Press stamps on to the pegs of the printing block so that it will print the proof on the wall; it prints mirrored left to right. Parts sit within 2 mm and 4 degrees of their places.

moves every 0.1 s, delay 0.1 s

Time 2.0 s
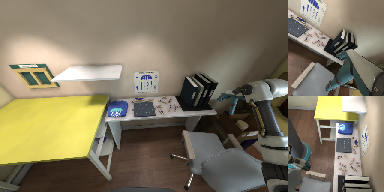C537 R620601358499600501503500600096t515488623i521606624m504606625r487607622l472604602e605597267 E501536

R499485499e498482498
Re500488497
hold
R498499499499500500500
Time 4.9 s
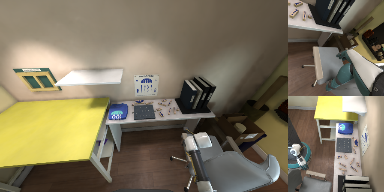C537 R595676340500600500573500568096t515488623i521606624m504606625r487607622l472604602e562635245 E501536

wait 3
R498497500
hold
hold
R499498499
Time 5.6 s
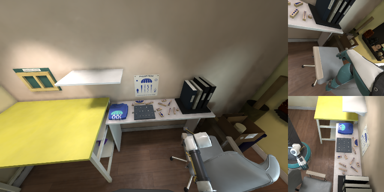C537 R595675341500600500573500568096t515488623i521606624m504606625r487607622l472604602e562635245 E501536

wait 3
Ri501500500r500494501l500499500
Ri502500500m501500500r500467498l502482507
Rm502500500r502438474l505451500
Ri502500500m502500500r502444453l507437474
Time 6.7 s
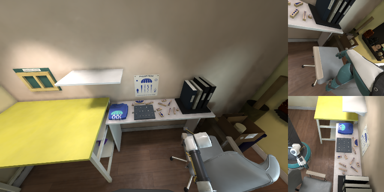C537 R595675340500600500573500568096t515488623i524605624m506606625r490540572l478538567e562635245 E501536

Rr501500498l501500498 B501499502
B505497508
Rr500500498l500500498 B512493518
Rr500500498l500500499 B519488528
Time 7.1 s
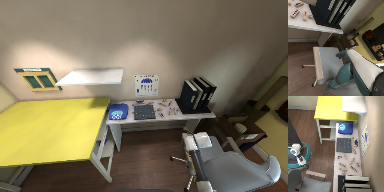C537 R595675341500600500573500568096t515488623i524605624m506606625r490540569l479539561e562635245 E501536

B526484538
B532481548
Rr500501499 B538478557
B543475564
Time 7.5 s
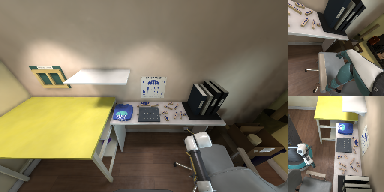C536 R595675341500600500573500568096t515488623i524605624m506606625r490540567l479539560e562635246 E501536

B547473569
B551471576
B553471579
B555470581
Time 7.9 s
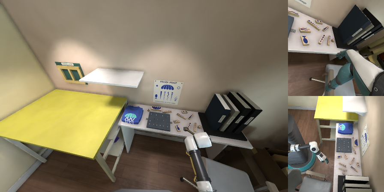C536 R595675341500600500573500568096t515488623i524605624m506606625r490540567l479539560e562635246 E501536

R498498501 B557469583
B557469584
B555470582
B554470580
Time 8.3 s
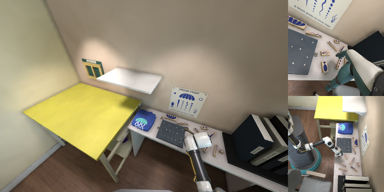C537 R594675340500600500573500568096t515488623i524605624m506606625r490540567l479539560e561635245 E501536

B552471577
B549473572
B544475565
B538478557
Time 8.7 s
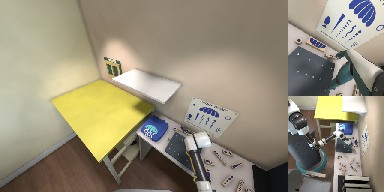C537 R594675340500600500573500568096t515488623i524605624m506606625r490540567l479539560e561635245 E501536

B533480550
B526484540
B520488530
B513492520
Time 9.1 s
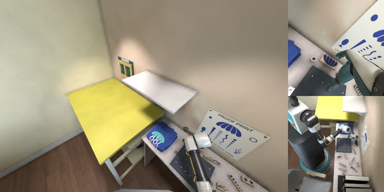C537 R594675340500600499573500568096t515488623i524605624m506606625r490540567l479539560e561635243 E501536

B506496510
hold
hold
hold
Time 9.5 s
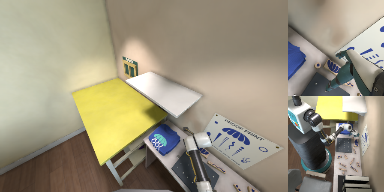C537 R594675340500600500573500568096t515488623i524605624m506606625r490540567l479539560e561635243 E501536

hold
hold
hold
hold
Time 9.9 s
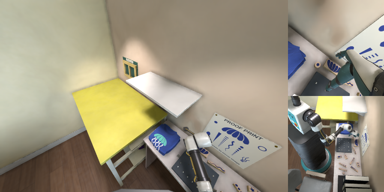C537 R595675340500600500573500568096t515488623i524605624m506606625r490540567l479539560e562635245 E501536

hold
hold
E488505
E461517
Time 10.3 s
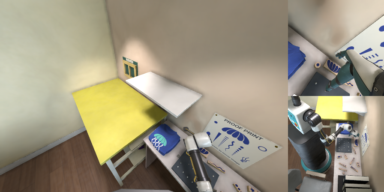C537 R595675340500600500573500568096t515488623i524605624m506606625r490540567l479539560e562635245 E501536

E427531
E399543
E387548
E397545
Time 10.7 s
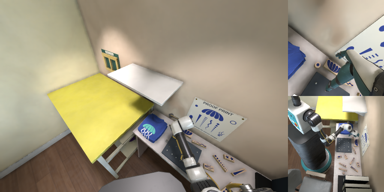C542 R567673361500600500556500583096t515488623i524605624m506606625r490540567l479539560e557633260 E488542

E425532
hold
hold
hold
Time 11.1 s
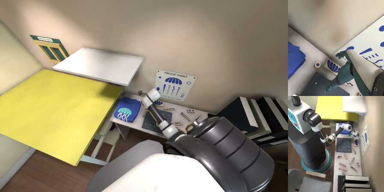C551 R515670379500600500522500598096t515488623i524605624m506606625r490540567l479539560e542630281 E467551

hold
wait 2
Rt500501500i500499500m500499500
R501500500t500512501i500485501m500488500
R502501501i500485501
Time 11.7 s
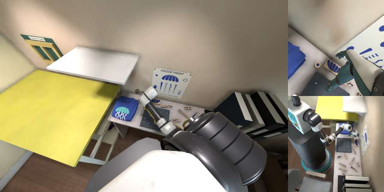C552 R512670379500600500520500598096t515488623i524605624m506606625r490540567l479539560e541630282 E466552

R504503502t500514501i500487500m500488500
R504504503t500511500i500489500m500488500
R505505504500501500500t500513500i500488500m500488500
R505505504t500513500i500488500m500488500
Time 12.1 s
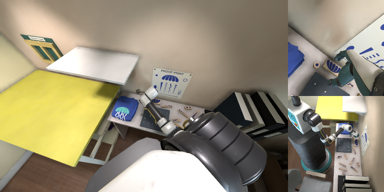C552 R514672380500600500520500598071t515504625i524587625m506591625r490540567l479539560e542630283 E466552

R505505504t500512500i500488500m500488500
R505506503t500510500i500488500m500488500
R505505504t500509500i500489500m500488500
R505505504500501500500t500509500i500494500m500489500
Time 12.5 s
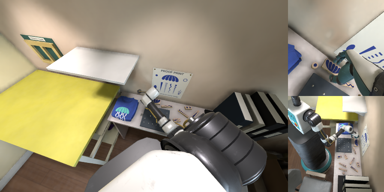C552 R516674382500600500521500598041t515518624i524572626m506575625r490540567l479539560e543629284 E466552

R505505504t500508500i500496500m500495500
R505505504t500504500m500496500
R505505504t500500499
R505504504t500504499i499497499m500496499r500500498l500500499
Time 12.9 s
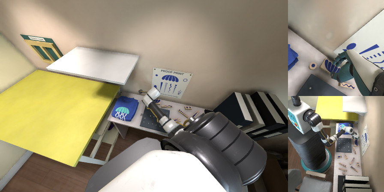C552 R518677384500600499522501598023t515527625i524565626m506566626r490540567l479539560e544629285 E466552

R506505503t500502500i499500500m500499500r500500499
R506505503501501500500i500501500
R506505503m500501500r500500501
R505505504
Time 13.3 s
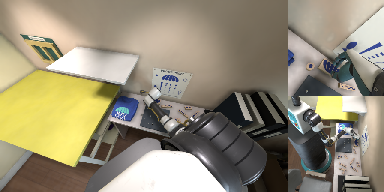C552 R521680386500600500522500598019t515529624i523564625m506563625r490540565l479539559e545628286 E466552

R505505504l500500501
R505505503
R505505504500501500500
R505506504
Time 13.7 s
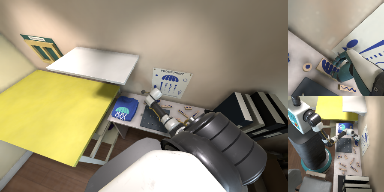C552 R523683387500600500523500597020t515529624i524565625m506564625r490540566l479539560e546628287 E466552

R504511503
R503515501
R501514500
R499510500
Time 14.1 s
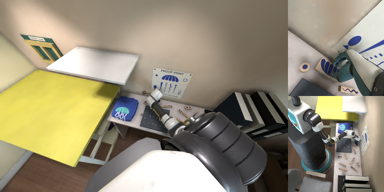C552 R525687389500600500523500597020t515529624i524565625m506564625r490540566l479539560e545628289 E466552

R499505499
R499501499
hold
hold
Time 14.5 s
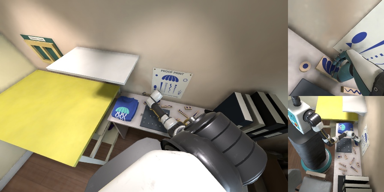C552 R525691389500600500523500597020t515529624i524565625m506564625r490540566l479539560e544628289 E466552

R500505499
R500511498
R499510495
R497503492
R497502489
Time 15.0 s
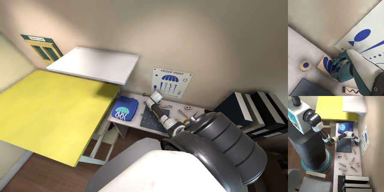C552 R525693389500600500523500597020t514530624i524565625m506564625r490540566l479539560e543628289 E466552

R498502489i500499500
R499502492t501497501
R499501495t501490501i500505500m500507500
R500498497t501475500i500517500m500518500
